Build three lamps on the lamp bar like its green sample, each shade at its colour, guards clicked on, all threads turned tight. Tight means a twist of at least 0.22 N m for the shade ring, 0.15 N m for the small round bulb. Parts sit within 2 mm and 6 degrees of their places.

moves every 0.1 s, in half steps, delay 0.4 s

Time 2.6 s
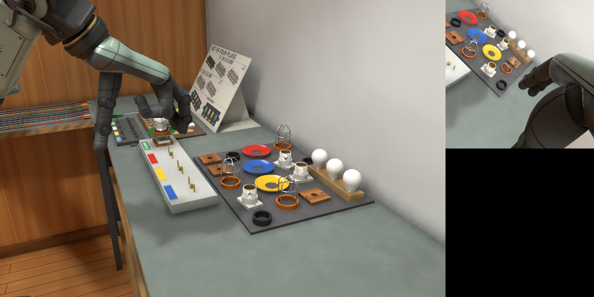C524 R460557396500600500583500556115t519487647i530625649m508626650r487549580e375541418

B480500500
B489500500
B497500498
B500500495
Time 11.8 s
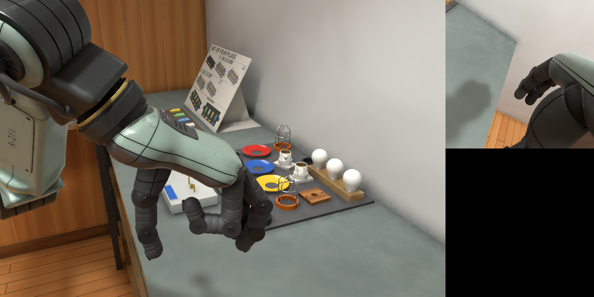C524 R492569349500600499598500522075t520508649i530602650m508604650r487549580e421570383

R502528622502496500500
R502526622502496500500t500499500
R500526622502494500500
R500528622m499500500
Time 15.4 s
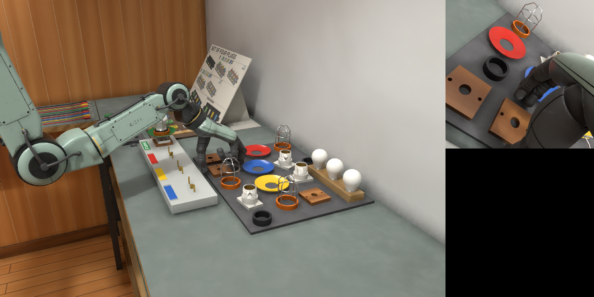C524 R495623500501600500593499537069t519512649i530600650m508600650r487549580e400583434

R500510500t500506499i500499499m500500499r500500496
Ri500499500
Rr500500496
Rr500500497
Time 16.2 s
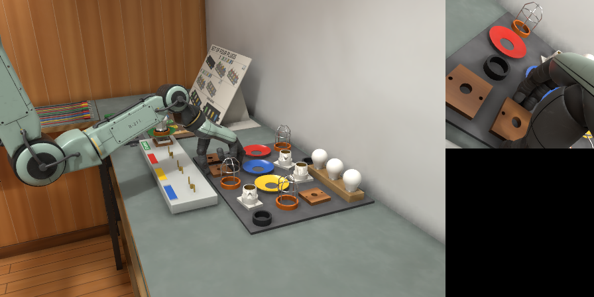C524 R495623500502600501593498536058t519517649i530594650m508593649r487549575e400583434

R484446495t500508500i500496500m500496500r500501497
R461430489t500506500r500501497
R427434481i500495500m500495500r500501498
R401452474500498502500t501507499i500495499r500501498
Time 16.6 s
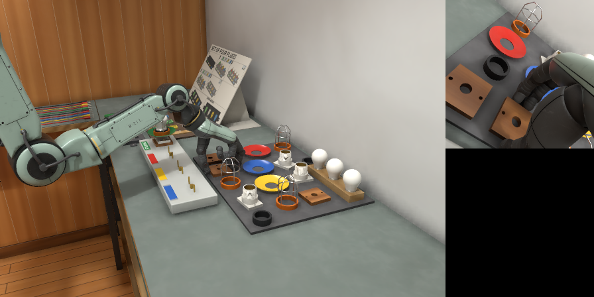C524 R494621500501600500593499536055t519519648i530594650m508594649r487549571e400583435

R401474474r500502499
R417492479
R447516487
R474532494
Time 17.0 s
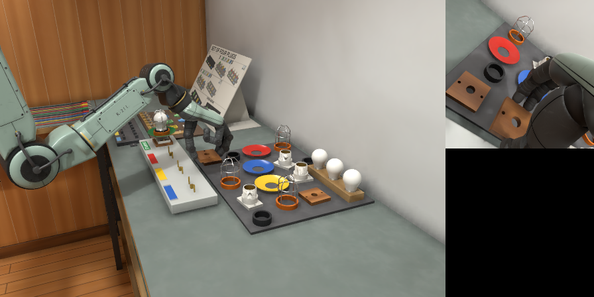C524 R480607496501600501593499537054t519519649i531593650m508592650r487550568e393585430

R492526497
hold
hold
hold
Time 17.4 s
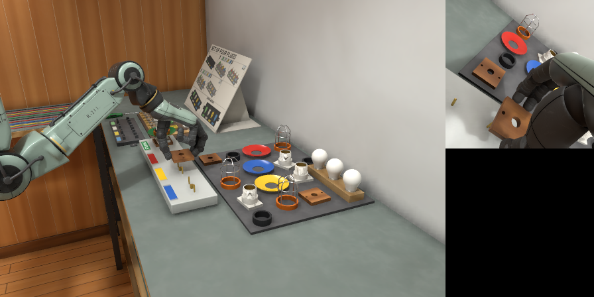C524 R468610493501600500593499537054t520519649i531592650m508592650r487552568e384585423

R498502500498498498500
R494504500497496492500
R494508498497496490500
R496508498
R500510500
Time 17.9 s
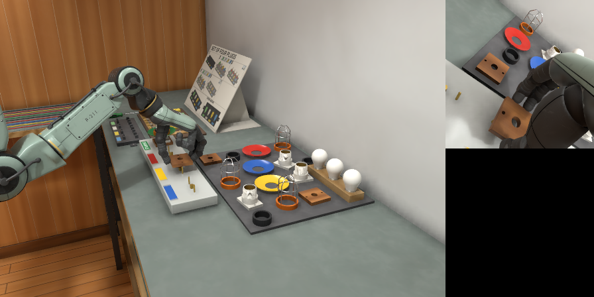C524 R467611493502600499592499538054t520519649i531592650m508592650r487552568e383585422

R500512500
R500512500
R500510500
R500510500
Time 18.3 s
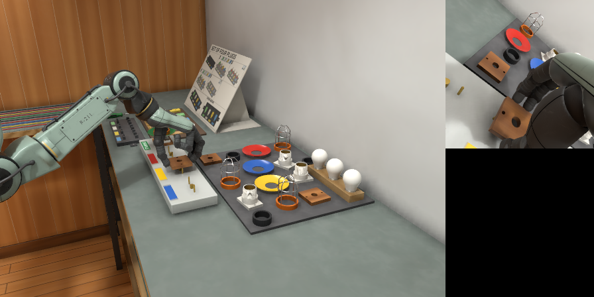C524 R467613493505600498592496539054t520519649i531592650m508592650r487552568e381585420

R500510500
R500510500
R500510500
R500508500
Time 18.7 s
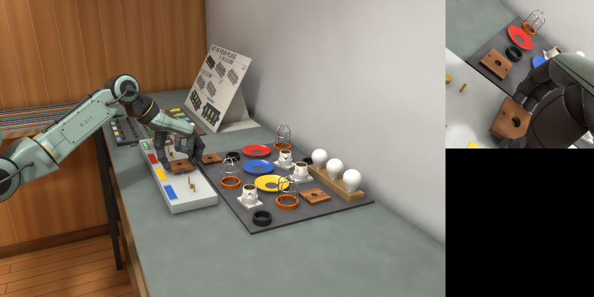C524 R467615493505600498592496539054t520519649i531593650m508592650r487552568e381585419

hold
R500500500
hold
hold
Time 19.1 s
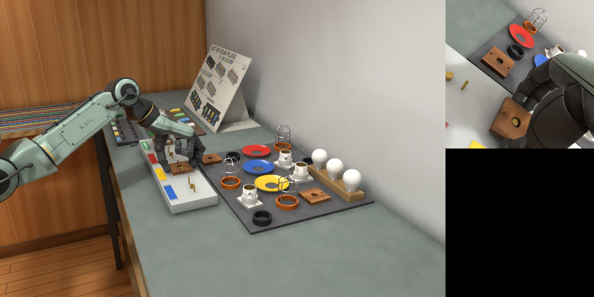C524 R467617493505600499592496539054t520519648i531592650m508592650r487552568e380585419

hold
hold
hold
R500496500
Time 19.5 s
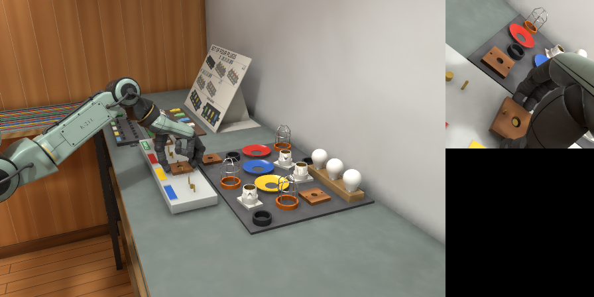C524 R467617493505600498592496539054t520519648i531593650m508592650r487552568e380585419

R500492500
R500488500
R500488500
hold
hold
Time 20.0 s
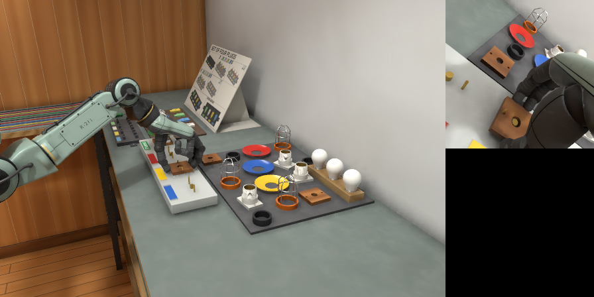C524 R467616493505600498592496539054t520519648i531593650m508592650r487552568e381585419

Rm500495499
hold
hold
R500502500498502500500
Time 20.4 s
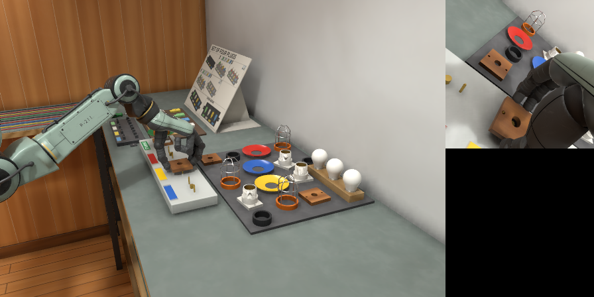C524 R467614493505600498592496539054t520519648i531593650m508592650r487552568e381585419

R500506502
R500508502
R500508500
R498510498
R498510500
R500506500
hold
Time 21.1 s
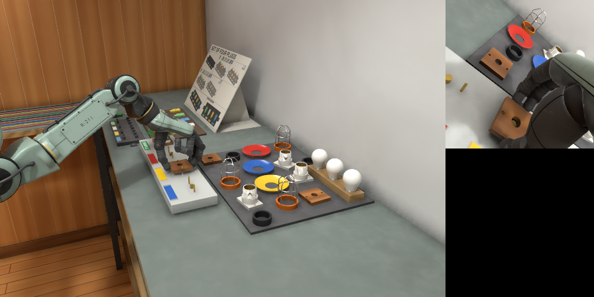C524 R467616493505600497592496539054t520519648i531592650m508592650r487552568e381585419

hold
R500502500t500506500i499497500m500497499
R500500500t500502500i500499500m500499500
R500496500t500499500i500501500m500501500
